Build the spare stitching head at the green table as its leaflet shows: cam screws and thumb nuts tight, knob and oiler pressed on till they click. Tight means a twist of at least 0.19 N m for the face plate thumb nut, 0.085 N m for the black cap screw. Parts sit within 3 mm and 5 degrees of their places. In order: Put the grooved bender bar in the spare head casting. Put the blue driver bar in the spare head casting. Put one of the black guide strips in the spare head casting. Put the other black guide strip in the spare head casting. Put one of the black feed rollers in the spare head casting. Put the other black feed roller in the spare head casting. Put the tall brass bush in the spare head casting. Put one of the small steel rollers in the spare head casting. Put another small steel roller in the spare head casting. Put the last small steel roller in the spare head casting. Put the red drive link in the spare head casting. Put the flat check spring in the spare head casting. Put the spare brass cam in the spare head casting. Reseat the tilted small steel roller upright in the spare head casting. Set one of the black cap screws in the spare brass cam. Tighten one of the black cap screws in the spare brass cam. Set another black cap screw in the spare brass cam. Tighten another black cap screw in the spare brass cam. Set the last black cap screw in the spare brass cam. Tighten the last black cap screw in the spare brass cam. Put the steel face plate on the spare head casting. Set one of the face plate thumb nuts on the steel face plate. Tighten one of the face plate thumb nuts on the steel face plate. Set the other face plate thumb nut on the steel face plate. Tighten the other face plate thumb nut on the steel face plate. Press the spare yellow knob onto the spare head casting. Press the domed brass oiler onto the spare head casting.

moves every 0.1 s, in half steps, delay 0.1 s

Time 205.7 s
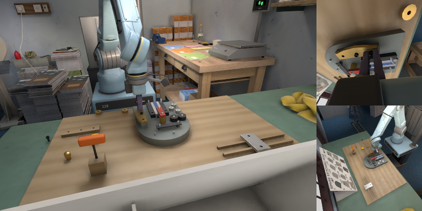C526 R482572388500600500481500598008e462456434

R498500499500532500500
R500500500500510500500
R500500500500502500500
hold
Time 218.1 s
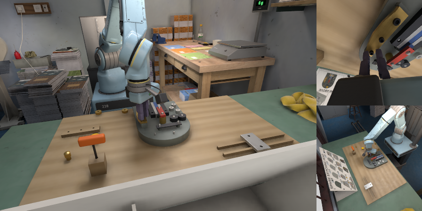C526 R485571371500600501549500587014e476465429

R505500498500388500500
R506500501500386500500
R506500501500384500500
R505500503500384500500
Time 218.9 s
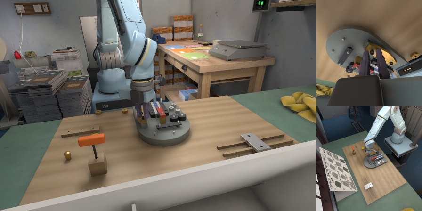C526 R488571372500600500406500534014e461463423

R501500507500386500500e459502484
R499500506500384500500
R496500504500386500500
R496500507500384500500
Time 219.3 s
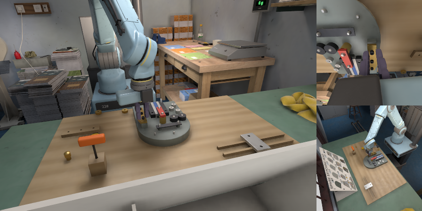C526 R487571373500600500413500450014e453463420

R495500506500386500500
R494500504500386500500
R493500501500386500500
R494500499501388498500
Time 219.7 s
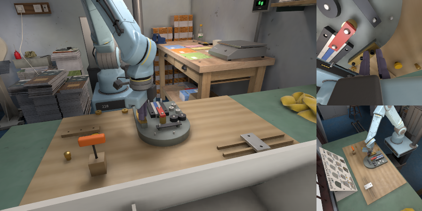C526 R486571374500600500483500402014e446464417

R492500498501390498500
R493500496500392500500
R495500497500394500500
R496502496500394500500
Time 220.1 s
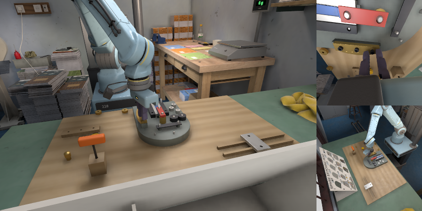C526 R485571374500600500561501421014e438467413

R496500494500400500500
R500500496501414498500
R502500496501438498500
R501500498500468500500
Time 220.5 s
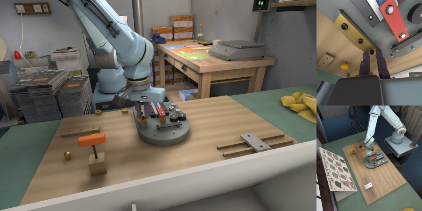C526 R484571373500600500598500478014e432470410

R503500499
hold
hold
R500500500500502500485
hold
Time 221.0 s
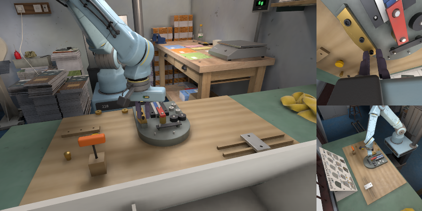C526 R485571372500600500599500487014e431471409

hold
hold
R499500502500510500500e496502498
R501500503500536500500
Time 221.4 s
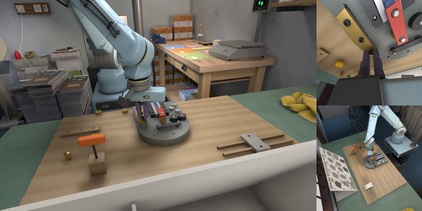C526 R485571372500600500599500486008e431471409

R501500503500566500500
R502500501500590500500
R504500502500602500500
R504500502499606502500
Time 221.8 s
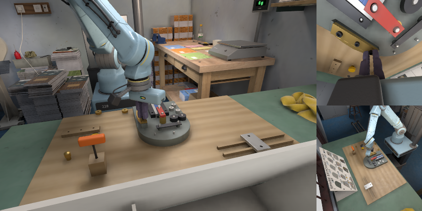C526 R485571373500600500583500444007e434469411

R504500502499608502500
R504502500500610500500
R504502500500612500500
R504502500500614500500
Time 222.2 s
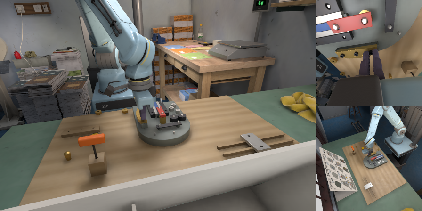C526 R486571373500600500516500401007e441466415

R504502497500612500500
R504502497502612501500
R504502497502612501500e532496512
R502502496499614502500
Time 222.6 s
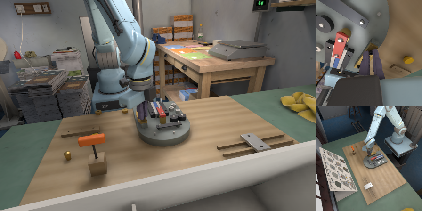C526 R487571373500600500436500423007e449464418

R502502496500612500500
R500502496502612501500
R500502496502614501500
R499502497500614500500
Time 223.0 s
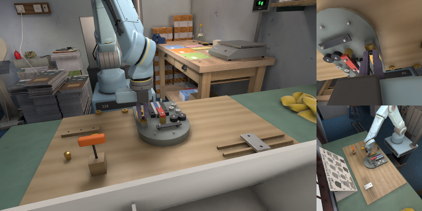C526 R487571372500600500400500498007e457463422

R499502497500614500500
R497502496500612500500
R496500498500612500500e529502510
R496500498500612500500
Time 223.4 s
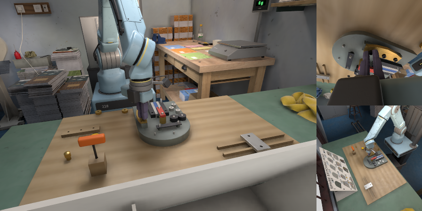C526 R487571372500600500433500575007e464463425

R496500498500612500500
R496500500500614500500
R497500501500614500500
R497500501500614500500
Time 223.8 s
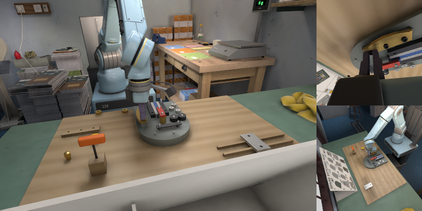C526 R486571371500600500513500599007e472464428

R497500501500608500500
R499500502500590500500
R499500502498568499500
R500500500498538499500
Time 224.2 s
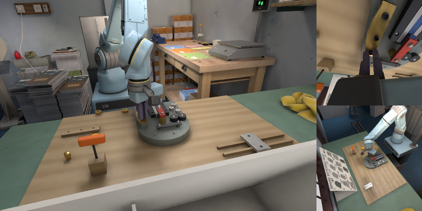C526 R485571372500600501580500560007e480466431

hold
hold
R500500500500498500510
R500500500500498500507
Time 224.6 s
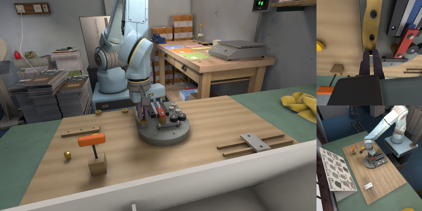C526 R485571372500600500589500546007e482466432

R500500500500500500500
hold
R500500500500494500500
R499500497500468500500
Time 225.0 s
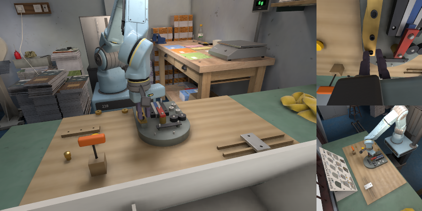C526 R485571372500600500589500546014e482466432

R498500495500440500500
R499500493500414500500e461492480
R503500495500396500500
R505500498501388498500
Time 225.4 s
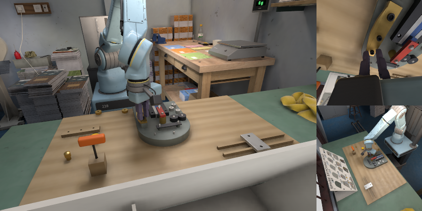C526 R485571371500600500562500578015e477465430

R507500499502388501500
R506500501500388500500
R506500501500386500500
R505500503500388500500
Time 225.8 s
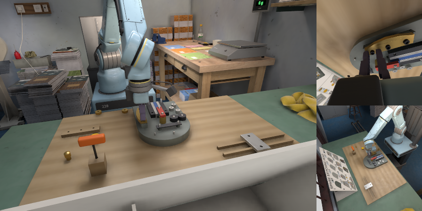C526 R486571371500600500482500598014e469464426

R507502504500388500500
R505502507500388500500
R504500506500388500500
R502500505500386500500
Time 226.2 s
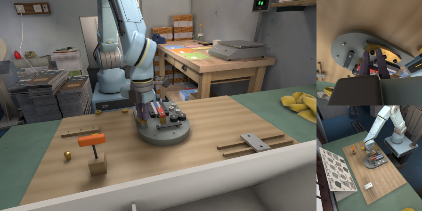C526 R488571371500600500414500551015e462463423

R499500506500386500500
R498500508500388500500
R498500508500390500500
R497500505500388500500e460506482
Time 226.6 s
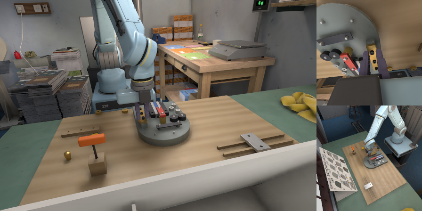C526 R488571373500600500405500468015e454463420

R496500504500386500500
R492500503500390500500
R494500504500390500500
R493500501500388500500
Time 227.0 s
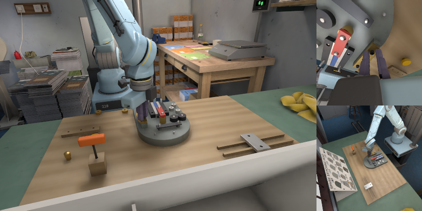C526 R487571374500600500461500408014e446464417

R494500499500388500500
R495500497501390498500
R495500497501390498500
R494500495500394500500
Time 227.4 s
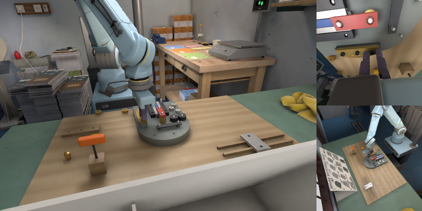C526 R485571374500600500544500410015e438467413

R496500496500396500500
R500500496500408500500
R503500495500426500500
R504500497500456500500
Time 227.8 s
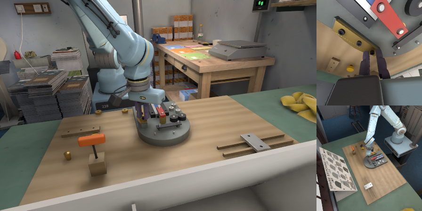C526 R484571373499600500594501465014e432470410

hold
hold
R500500500500500500485
hold
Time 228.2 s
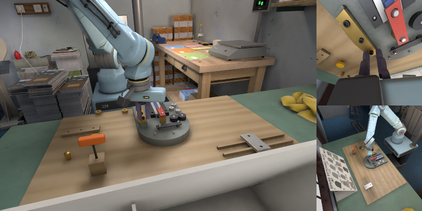C526 R485571372499600500599501484014e431471409

hold
hold
R500500500500504500500
R500500500500526500500
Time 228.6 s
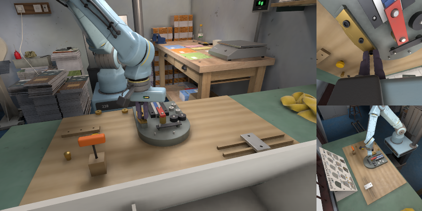C526 R485571372499600500599501485008e431471409

R502500501500554500500e507496504
R503500504500580500500
R503500504500598500500
R504500502500608500500
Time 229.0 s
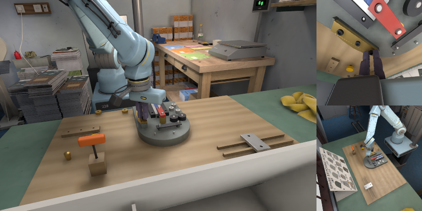C526 R485571373500600500586501450008e433470410

R504500502500610500500
R504502500500612500500
R504502500499612502500
R503502499499612502500
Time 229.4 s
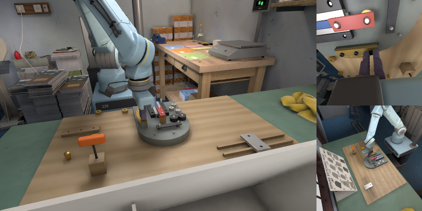C526 R486571373500600500521500402008e440466414

R503502499502612501500
R504502497502612501500
R502502496500612500500
R502502496499612502500
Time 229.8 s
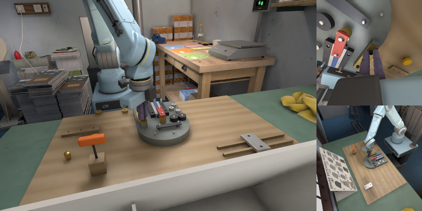C526 R487571373500600500440501420008e448464418

R500502496502614501500
R499502497502614501500
R499502497502612501500
R497502496502612501500e529500510
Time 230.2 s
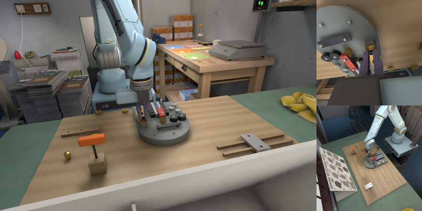C526 R487571372500600500400500493008e456463421

R496502498502612501500
R496502498500612500500
R496502498500614500500
R496502500502612501500
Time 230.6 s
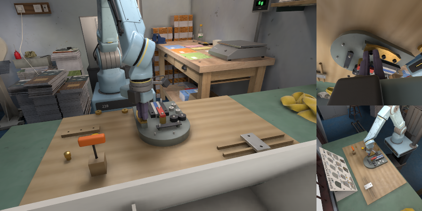C526 R487571372500600500429500571008e463463424

R496502500502612501500
R495502502500612500500
R495500502500612500500
R496500503502612501500e531506513
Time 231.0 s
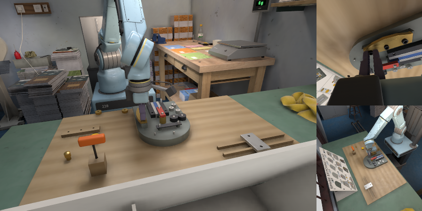C526 R486571371500600500507500600008e471464428

R496500503502610501500
R496500503500598500500
R499500502499576502500
R499500502500546500500
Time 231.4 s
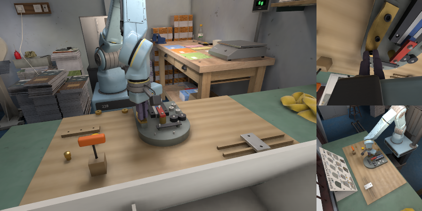C526 R485571372500600501577499564008e478465431

R500500500500518500500
hold
hold
R500500500500498500510
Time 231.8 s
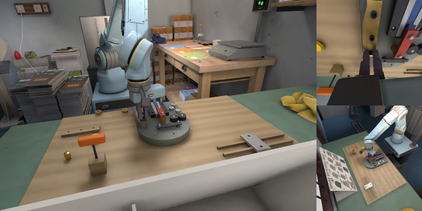C526 R485571372500600501589500546007e481466432

R500500500500498500507
hold
hold
R501500498500490500500
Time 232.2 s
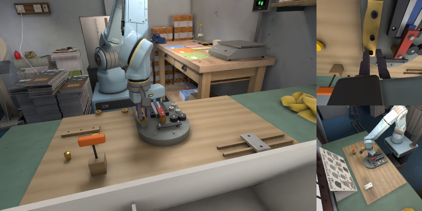C526 R485571372500600501588500547015e481466432

R498500495500464500500
R498500495500436500500
R500500496500410500500
R504500496501394498500
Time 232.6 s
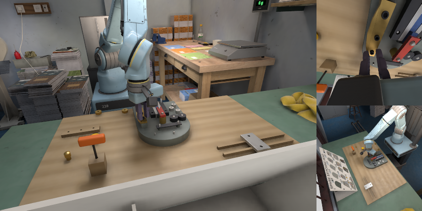C526 R485571371499600501573500568015e478465430

R506502496501388498500
R505500498500386500500
R508500502500384500500
R508500502501386498500
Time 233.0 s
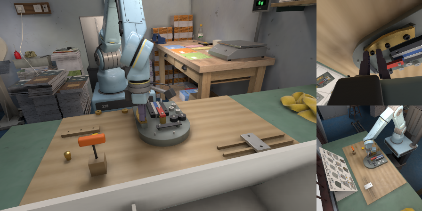C526 R486572371500600501499499600015e470464427

R505500503500388500500
R504500504500388500500e461498485
R504500506500388500500
R502500505500388500500
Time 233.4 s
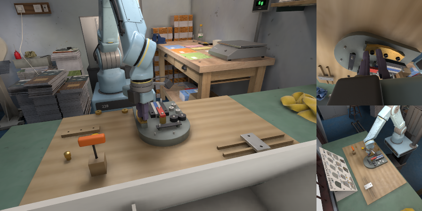C526 R487571371500600500423499564015e463463423

R503500508500388500500
R501502507500388500500
R497502505500388500500
R497500505500386500500
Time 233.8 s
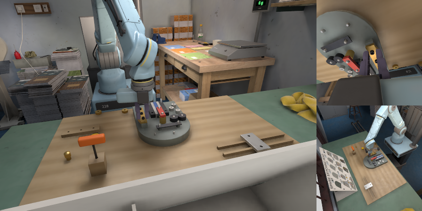C526 R488572373500600500401500484015e455463420

R496500507500386500500
R495500506501388498500
R494500504501388498500
R493500501500386500500
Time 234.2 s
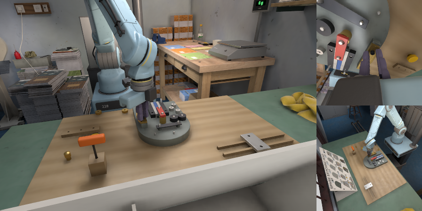C526 R487572374500600500448500415015e448464417

R493500501500386500500
R494500499500388500500
R495500497500390500500e459514479
R495500497500392500500
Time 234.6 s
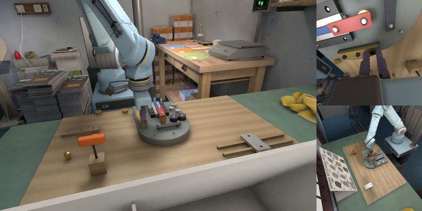C526 R485571374500600500531501405015e440466414

R494500495501392498500
R496500494501398498500
R501500494500412500500
R502500496500432500500
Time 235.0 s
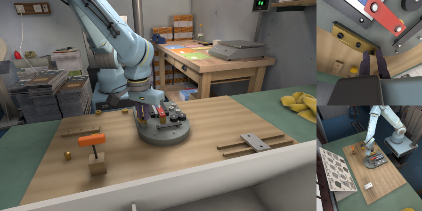C526 R484571373500600500590500457015e432470410

R503500499500462500500
hold
hold
R500500500500500500485
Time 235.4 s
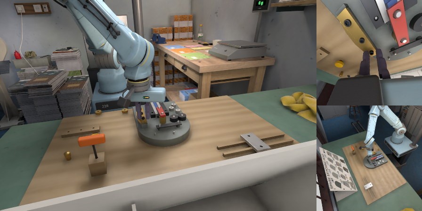C526 R485571372499600500599501488015e430472408

hold
hold
hold
hold
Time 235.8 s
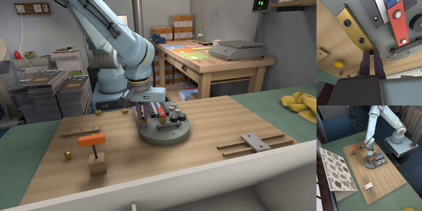C526 R485571372499600500599501488009e431472408

hold
R500500500500508500500
R500500500500532500500
R502500501500560500500
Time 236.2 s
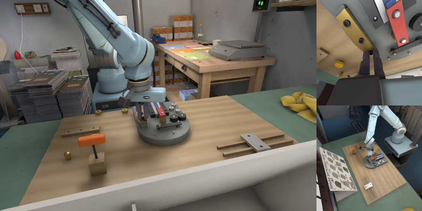C526 R485571372500600500599500485008e431472408

R504500502500586500500
R504500502500602500500
R504500502500606500500
R504500502500608500500
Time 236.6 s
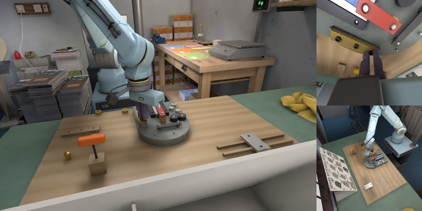C526 R485571373500600501573500432008e435469411

R504500500499610502500
R503500499501610503500e531490513
R503500499500614500500
R504500497500614500500
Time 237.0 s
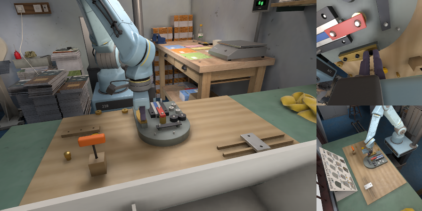C526 R486571373500600500499500400008e442466415

R504500497501612503500
R502502496501614503500
R502502496500612500500
R500500496500612500500
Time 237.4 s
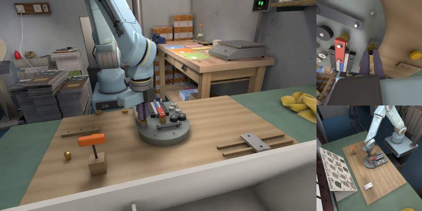C526 R487571373500600500424500435008e450464418

R500500496502614501500
R497500496502614501500
R497500496500614500500
R497500496500612500500
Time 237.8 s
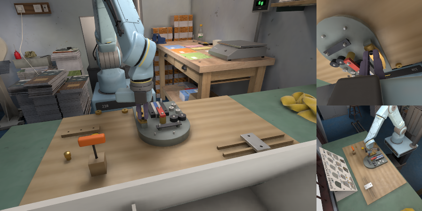C526 R487572372500600500401500516008e458463422

R496500498502612501500e528502512
R496500498502614501500
R496500500502614501500
R496500500500614500500
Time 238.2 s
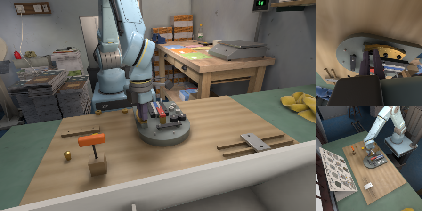C526 R487572371500600500447500585008e465463425

R496500500500612500500
R496500500502612501500
R496500503502612501500
R496500503499612502500
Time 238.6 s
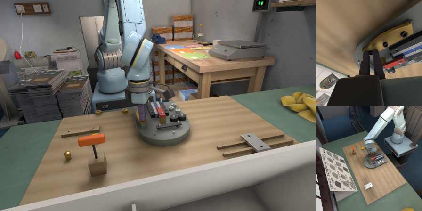C526 R486572371500600501530499595008e473464428

R499500502499596502500
R499500502500576500500e522506509
R499500502500544500500
R500500500
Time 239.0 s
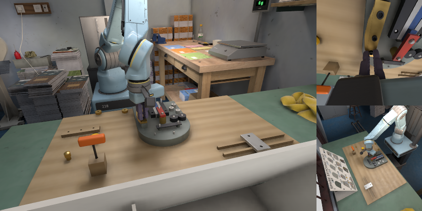C526 R485572372500600501586500551008e480466431

hold
hold
R500500500500500500510
R500500500500500500506
